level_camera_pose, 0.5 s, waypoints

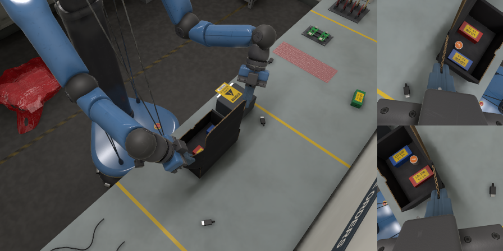R -1 797 390, 52 83 22, 38 0 -92, 2. L 195 796 605, -17 83 -53, -95 1 31, 2. Base. Camera 1774, 0 84 54, 100 0 0
R500699348552583522538500408002 L549699401483583447405501531002 B500500500

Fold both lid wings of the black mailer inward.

R499699355555583489480500402000 L541699401514583446403500475000
